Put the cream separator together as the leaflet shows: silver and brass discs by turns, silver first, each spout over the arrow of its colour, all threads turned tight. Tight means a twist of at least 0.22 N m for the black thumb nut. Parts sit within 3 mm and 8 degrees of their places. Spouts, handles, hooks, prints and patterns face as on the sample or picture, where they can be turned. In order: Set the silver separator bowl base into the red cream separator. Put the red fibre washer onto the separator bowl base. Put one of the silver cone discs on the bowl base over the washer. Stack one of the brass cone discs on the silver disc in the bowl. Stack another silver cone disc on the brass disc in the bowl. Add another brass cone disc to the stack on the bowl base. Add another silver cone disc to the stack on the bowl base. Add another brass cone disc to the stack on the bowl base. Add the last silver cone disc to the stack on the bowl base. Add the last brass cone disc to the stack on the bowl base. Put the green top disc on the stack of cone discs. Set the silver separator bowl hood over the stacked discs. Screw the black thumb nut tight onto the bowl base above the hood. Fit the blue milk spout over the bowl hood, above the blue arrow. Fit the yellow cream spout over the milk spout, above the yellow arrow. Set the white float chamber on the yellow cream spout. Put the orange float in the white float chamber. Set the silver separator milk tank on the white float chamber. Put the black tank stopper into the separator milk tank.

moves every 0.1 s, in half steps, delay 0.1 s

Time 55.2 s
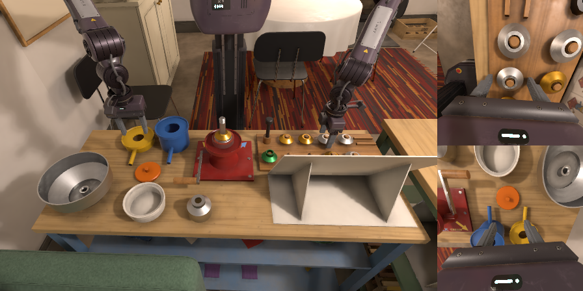C545 R424633401500600500400500493060e388533458 L597669424501600500496500400076e631550469

hold
hold
hold
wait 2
L500470502
L494438502
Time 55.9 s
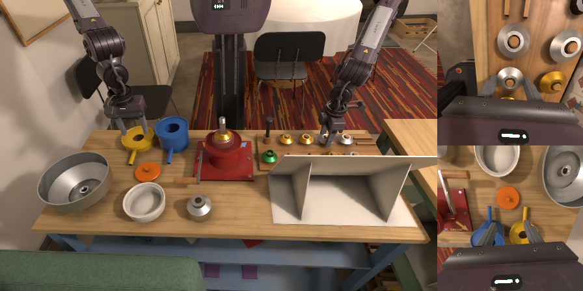C545 R424633401500600500400500493060e388533458 L597669424501600500496500400057e631550469

L468420496
L438418491
L409430483
L389446480e462488424
L383452480e452486415
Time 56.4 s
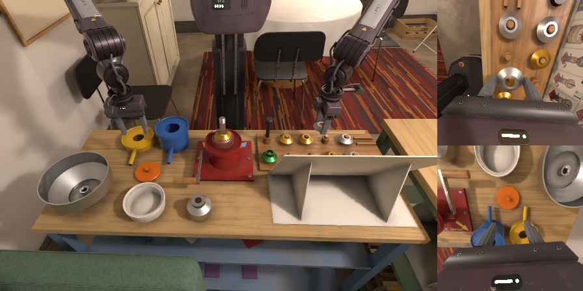C545 R424633401500600500400500493060e388533458 L585650422500600500496500400057e630545468

L383454480e442488415
L383454480e434488417
L383454482500500502500e426486420
Re504502494 L383454480e414470424
L385454480e401452429
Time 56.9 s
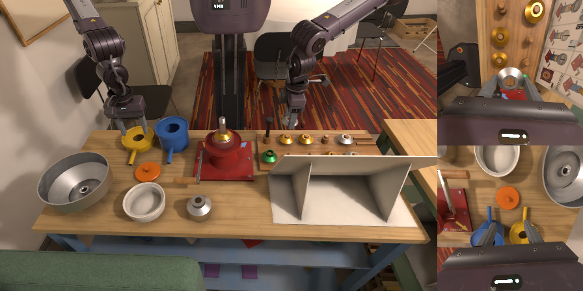C545 R424633401500600500400500493060e388533458 L552637416500600500496500400057e614541445

L385454480e393446438
L385452480e392444452
L385454480e392450464
L387458480e389460474
L393468483e395476483
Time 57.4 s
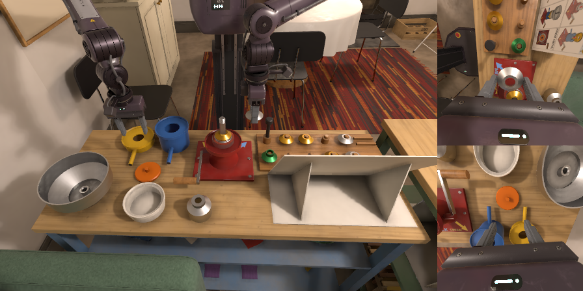C545 R424633401500600500400500493060e388533458 L520625410500600500496500400057e585527430

L407480485
L432490489
L458494494
L482498499
hold
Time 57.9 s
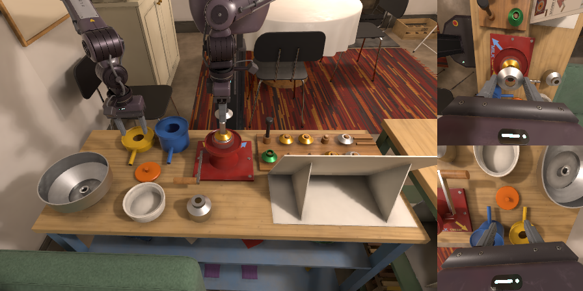C545 R424633401500600500400500493060e388533458 L497620406500600500496500400057e564525427

hold
hold
L502498502
hold
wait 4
L506498502
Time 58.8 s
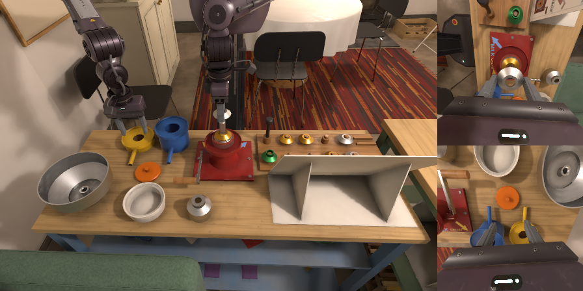C545 R424633401500600500400500493060e388533458 L497620406500600500496500400057e563525427

hold
hold
hold
L500518502
L498536502498500500500
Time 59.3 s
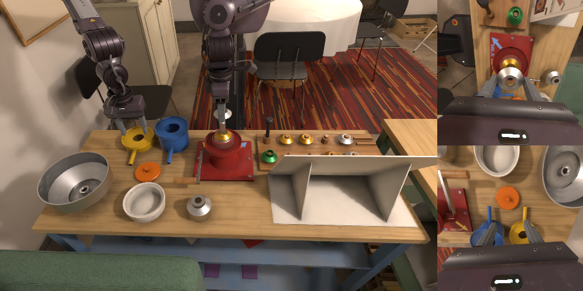C545 R424633401500600500400500493060e388533458 L497620406500600500496500400057e564525427

L498536502
L500532502
L502538502
L502546502
L502550502500500500500e482526497
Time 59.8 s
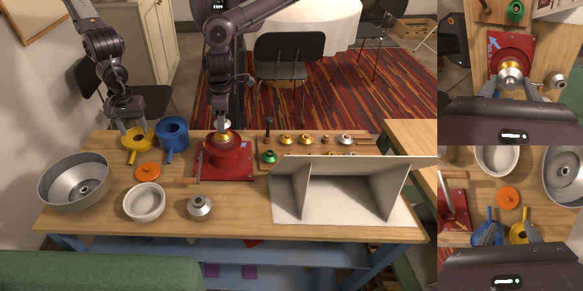C545 R424633401500600500400500493060e388533458 L496631406500600500496500400057e561531426

L504548502
L502536502
L502522502500500500519
L502510500
L502502502
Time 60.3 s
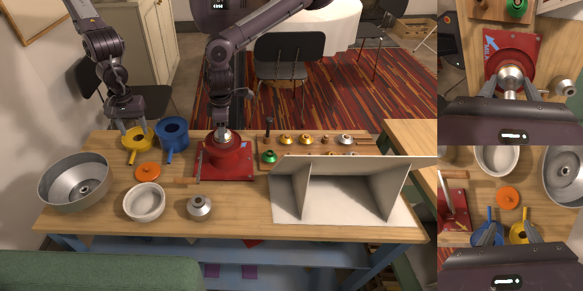C545 R424633401500600500400500493060e388533458 L496641405501600500496500400057e559537426

hold
hold
hold
hold
hold
L508476504
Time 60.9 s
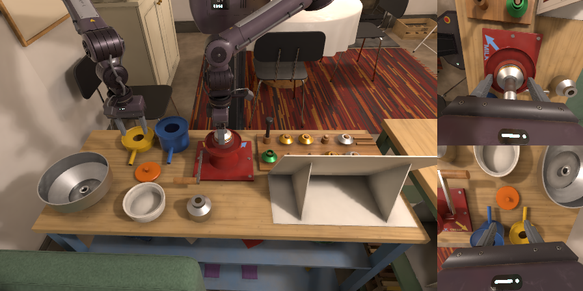C545 R424633401500600500400500493060e388533458 L496642405501600500496500400076e559537426

L518460507
L549468519
L585486530
L606496535e595484513
L612500538e599484521
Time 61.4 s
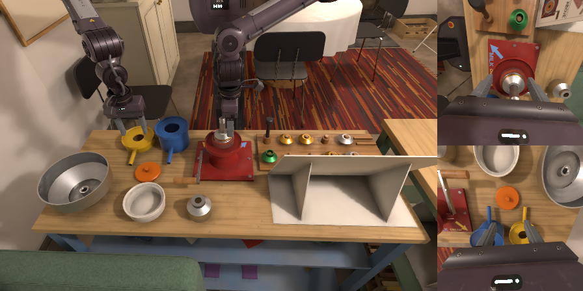C545 R424633401501600500400501493060e388533458 L507636409501600500496500400076e571533426

L612502540e603486529
L612504540500500500500e598492537
L610508540e598494545
L608516538e594508551
L594546533e582538546
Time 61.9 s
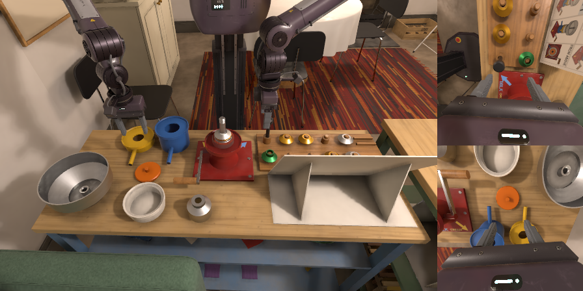C545 R424633401500600500400500493060e388533458 L537637419500600499496499400076e599529436

L577574528e560568537
L559582519500500500500e543566530
L545572514e529550523
L531552512e519536517
L520532509e513532515
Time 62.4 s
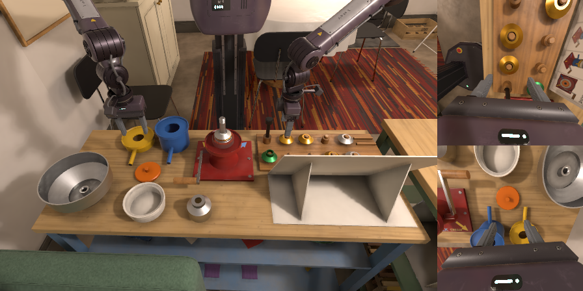C545 R424633401500600500400500493060e388533458 L557654425500600500496500400076e615543446

L510516505e506522508
hold
hold
hold
hold
hold
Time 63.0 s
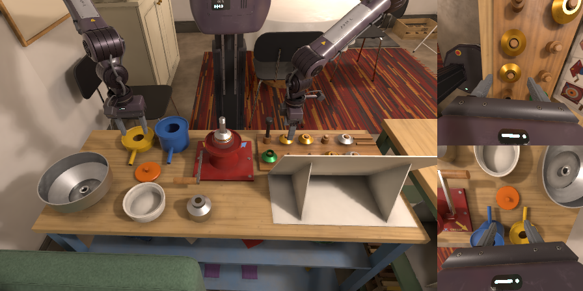C545 R424633401500600500400500493060e388533458 L560659426500600499496499400076e617547449

hold
L498498502
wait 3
L500522500
L498542498502500500500
L500546500
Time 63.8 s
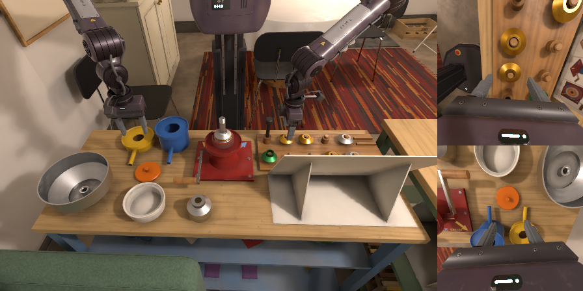C545 R424633401500600500400500493060e388533458 L559661426500600499496499400076e616548448

L500538502
L502522502
L502506502
hold
L500500502500500500478
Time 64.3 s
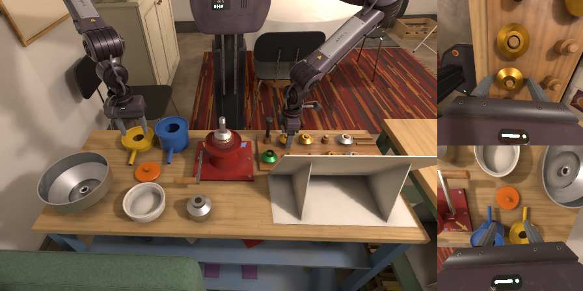C545 R424633401500600500400500493060e388533458 L559669426500600500496500400076e614553446

hold
L500498502
hold
hold
hold
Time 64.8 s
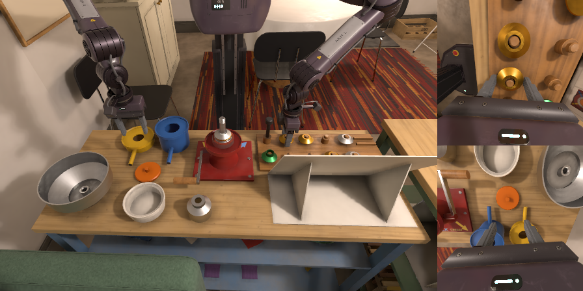C545 R424633401500600500400500493060e388533458 L559669426500600500496500400058e614553446

hold
hold
L500470502
L496436500
L486404495e510452503
L478384495e500440496
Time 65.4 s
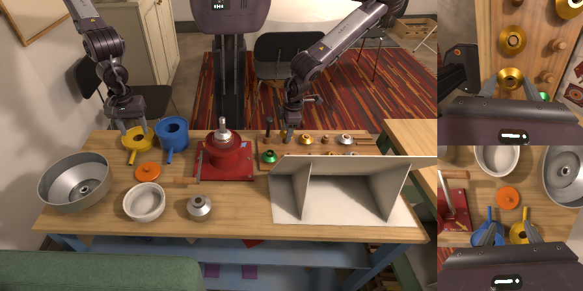C545 R424633401500600500400500493060e388533458 L558660426500600500496500400057e615550448

L464380490
L449390485
L421416474
L396444467500500500500e409470433
L384458464e387460432
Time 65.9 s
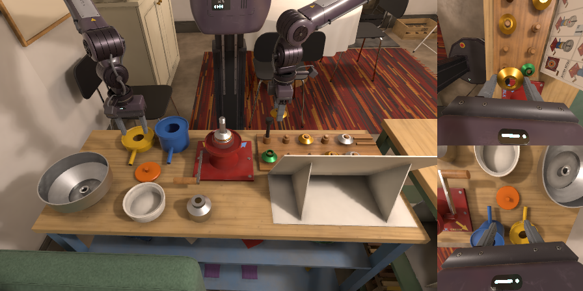C545 R424633401500600500400500493060e388533458 L543632421500600500496500400057e610536443

L382460464e387458446
L384460464e382456460
L386460464e383466470
L396470467
L409482471
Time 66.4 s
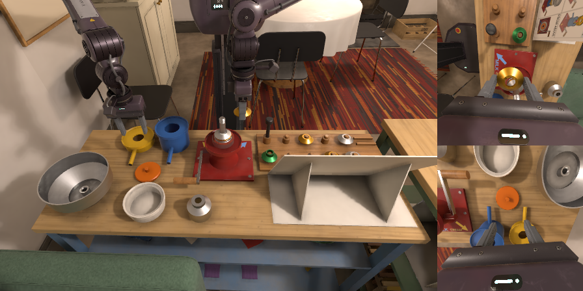C545 R424633401500600500400500493060e388533458 L510622410500600500496500400057e579525429

L433490479
L457496488
L480498495
hold
hold
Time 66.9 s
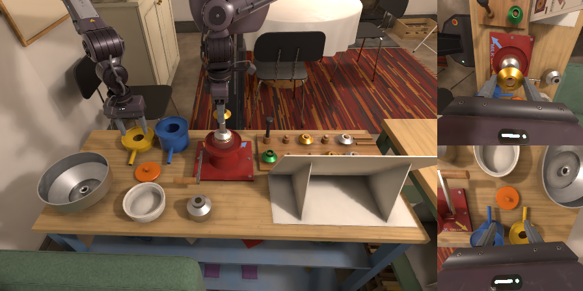C545 R424633401500600500400500493060e388533458 L496620405500600500496500400057e563526427

hold
hold
L502516502
L500534502
L502536502
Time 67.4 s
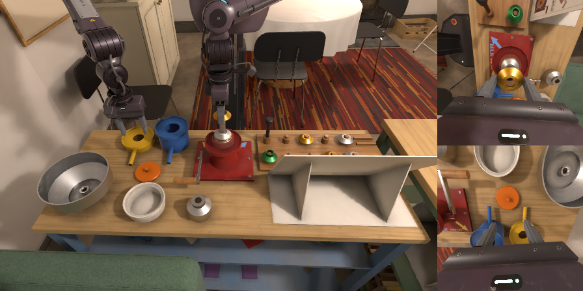C545 R424633401500600500400500493060e388533458 L496623405500600500496500400057e563527427

L504530502
L502534502498500500500
L502542502e486522497
L502548504e486524497
L502544502e482524499
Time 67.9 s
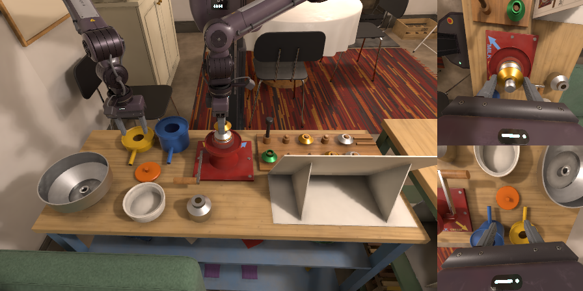C545 R424633401500600500400500493060e388533458 L496634405500600500496500400057e561533426

L504534502e488522499
L502520502500500500519
L502508502
hold
L502500502
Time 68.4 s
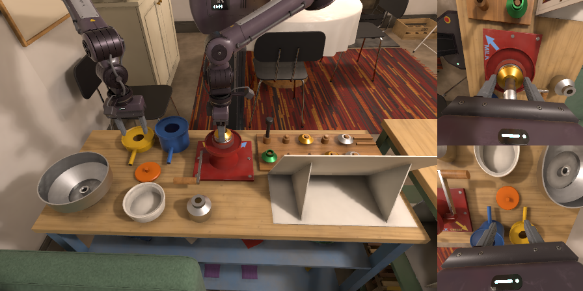C545 R424633401500600500400500493060e388533458 L497641405501600500496500400067e559537426

hold
hold
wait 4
L504498502
hold
hold
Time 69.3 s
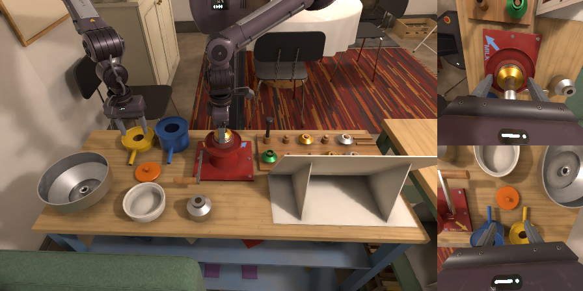C545 R424633401500600500400500493060e388533458 L497641405500600500496500400076e560537426

hold
L508480502
L520466501
L554480499
L590504499
L612518498e588494510
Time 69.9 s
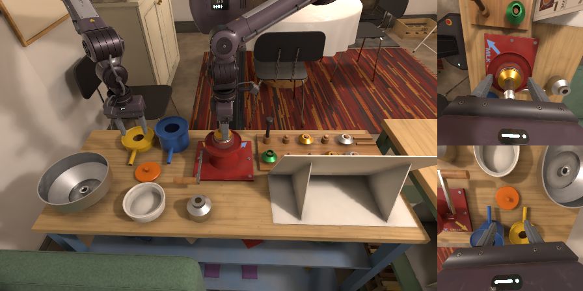C545 R424633401501600500400501493060e388533458 L502636405500600499496500400076e566534426

L620522498
L620522498
L618522498
L620522496e580502532
L620524496e574496536
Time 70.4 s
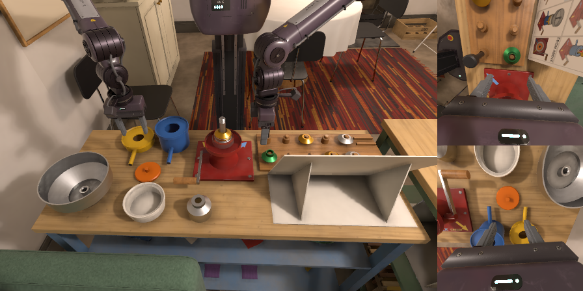C545 R424633401500600500400500493060e388533458 L534642404500600500496500400076e591534431

L620524498e576516542
L618524498e578526548
L620524496e573538554
L620524496e565540555
L620522498
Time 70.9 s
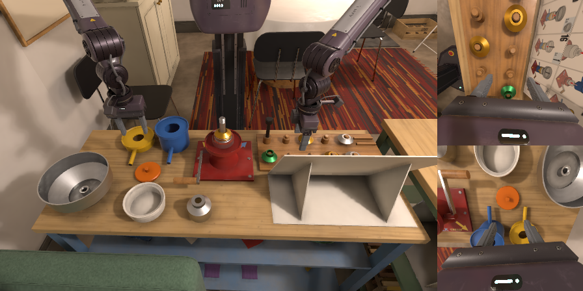C545 R424633401500600500400500493060e388533458 L567649402500600500496500400076e613538444

L618520496500500500500
L618522496
L616524498
L606520497
L590516497
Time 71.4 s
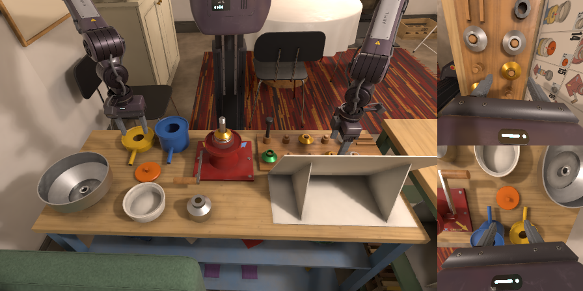C545 R424633401500600500400500493060e388534458 L600656401500600500496500400076e624543457

L564512499
L542506500
L520502501
hold
L498498502
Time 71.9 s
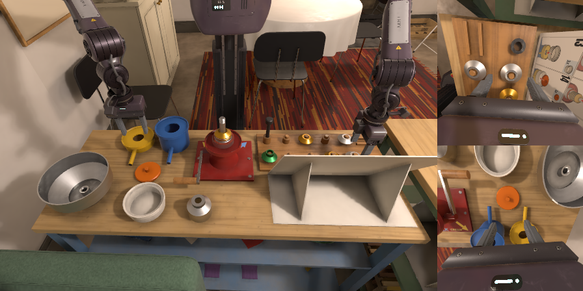C545 R424633401500600500400500493060e388534458 L616659400500600500496500400076e626545460

hold
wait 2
L498498502
L496498502
hold
hold
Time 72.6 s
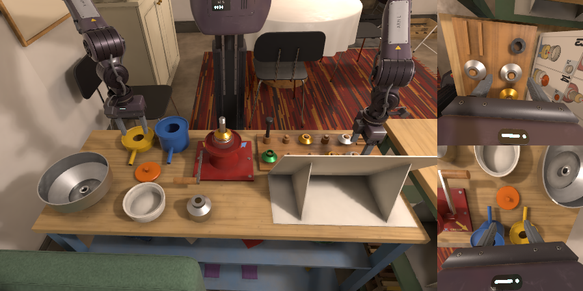C545 R424633401500600500400500493060e388534458 L616659400500600500496500400076e626545460

hold
L498518500
L496538496
L498544496
L498538500
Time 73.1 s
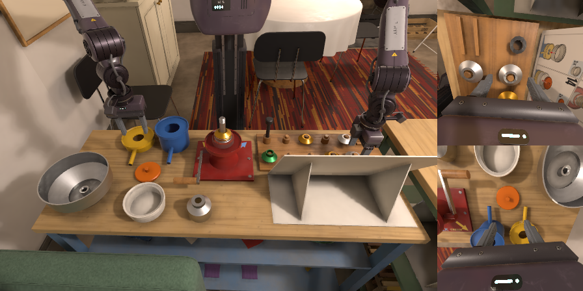C545 R424633401500600500400500493060e388534458 L615665400500600500496500400076e624547458

L500522504
hold
L500498502
L500498502500500500478
hold
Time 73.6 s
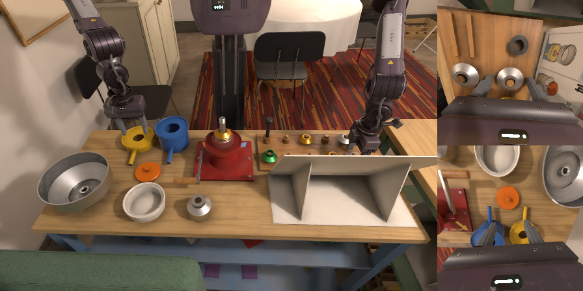C545 R424633401500600500400500493060e388534458 L615669400500600500496500400076e623550456

hold
hold
hold
hold
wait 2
L498468502
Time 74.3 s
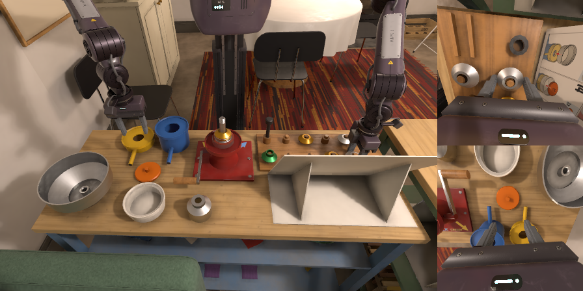C545 R424633401500600500400500493060e388534458 L615669400500600500496500400057e623550456

L494436502
L466420502
L434420507
L404434507
L384450506
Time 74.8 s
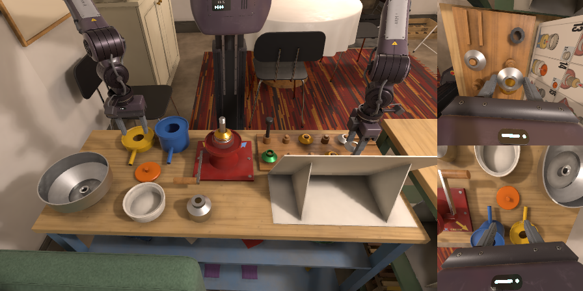C545 R425633401500600500400500493060e388534458 L608654400500600500496500400057e626543460

L378458506e472486461
L378460506e466486454
L377460508e458486450
L379460510e453488448
L377460508e445492445
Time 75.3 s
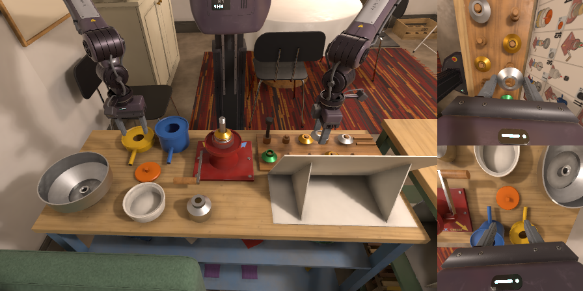C545 R424633401500600501400500493060e388533458 L575642401500600500496500400057e619539451

L377462508e439492445
L380460506e427480444
L380458506e417468446
L379458508e406456451
L379460508e402460459
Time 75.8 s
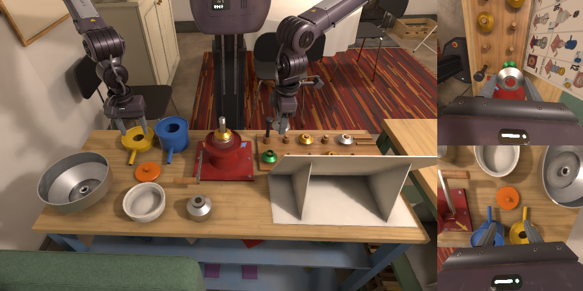C545 R424633401500600500400500493060e388533458 L541631403500600500496500400057e601534436

L379460508e396468467
L381462508e395466477
L392470506e401480483
L404482507e412494490
L430492506
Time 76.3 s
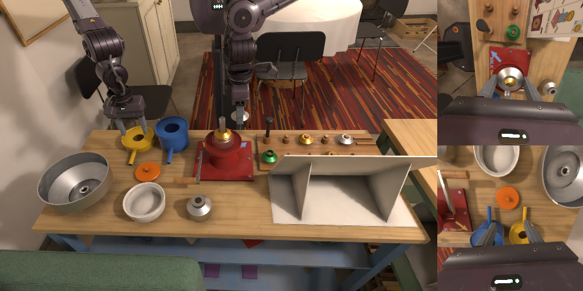C545 R424633401500600500400500493060e388533458 L508621404501600500496500400057e573525428

L456494504498500502500
L480496503
hold
hold
hold
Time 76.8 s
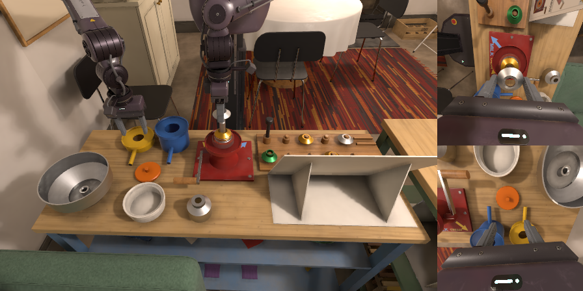C545 R424633401500600500400500493060e388533458 L496620405500600500496500400057e563525427

hold
hold
hold
L506500502
hold
hold
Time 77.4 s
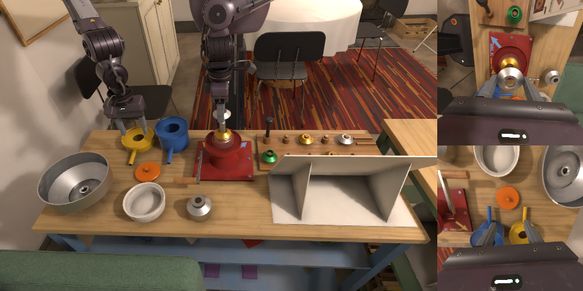C545 R424633401500600500400500493060e388533458 L497620405500600500496500400057e563525427

hold
L502516504
L500532506500500498500
L500536504
L500530502
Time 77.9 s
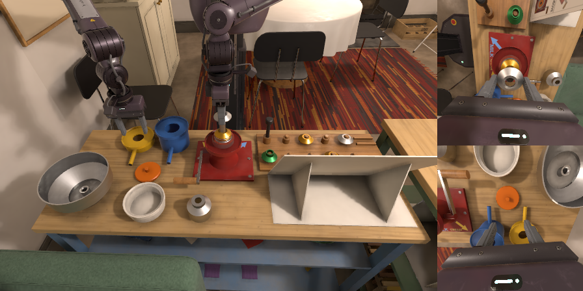C545 R424633401500600500400500493060e388533458 L497623405501600500496500400057e562527427

L502534502
L504540504
L502542504
L502542502
L502534502
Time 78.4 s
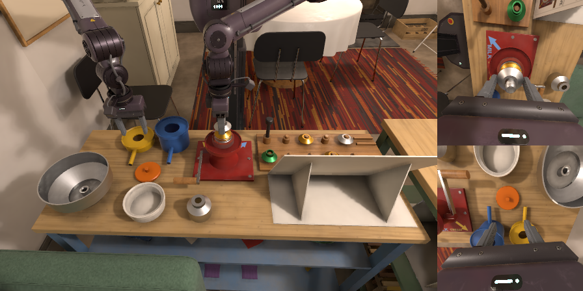C545 R424633401500600500400500493060e388533458 L497634406501600500496500400057e561533426

L502520502500500502519
L502508502
hold
hold
hold
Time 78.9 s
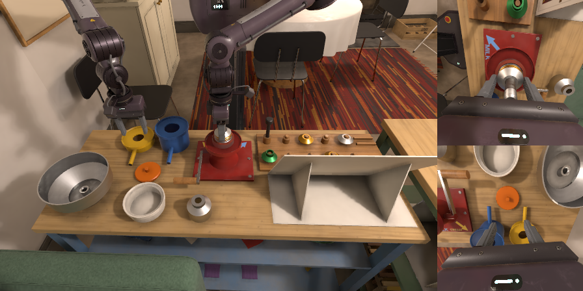C545 R424633401500600500400500493060e388533458 L497639406500600500496500400066e560537426

hold
hold
hold
L508478502e500480502
L520460505e514468503
L551470515e550478503
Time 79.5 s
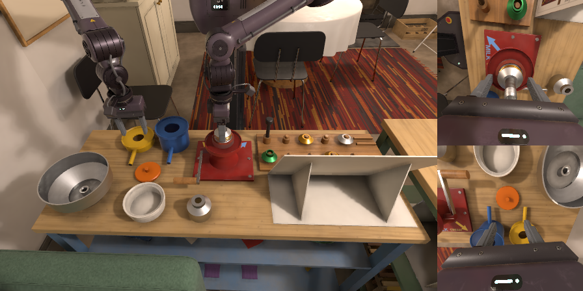C545 R424633401500600500400500493060e388533458 L498637406500600500496500400076e561535426

L587490524
L609504528
L615508530
L615510530e597492529
L613510530e588494535
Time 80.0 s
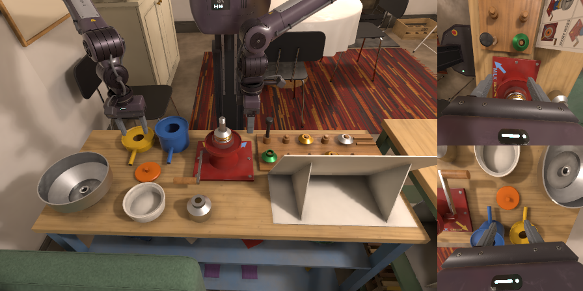C545 R424633401500600500400500493060e388533458 L523635412500600500496500400076e583531429

L613510530e588498543
L613516530e588502551
L609530530e589526557
L603546527e581552558
L599558525e573560562
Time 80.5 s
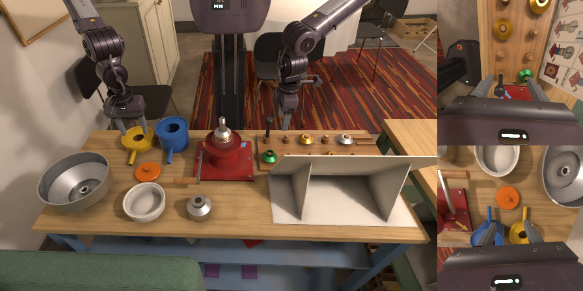C545 R424633401500600500400501493060e388533458 L553641419500600500496500400076e610532442

L595562525e563554563
L583556522e547538556
L569548518
L549534513
L534522510
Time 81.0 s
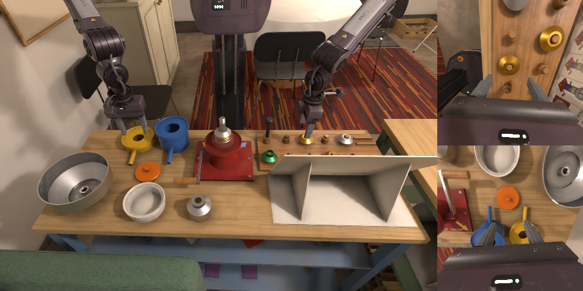C545 R424633401500600500400500493060e388533458 L576657425500600500496500400076e625544459

L516508505
hold
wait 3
L500500502
hold
L498510502
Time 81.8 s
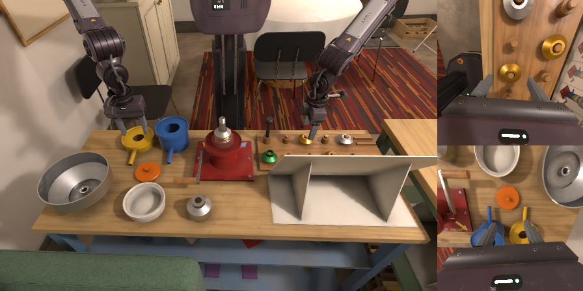C545 R424633401500600500400500493060e388533458 L579659426500600500496500400076e627545462

L496530500
L498544498
L500546500
L500534502
L500514502
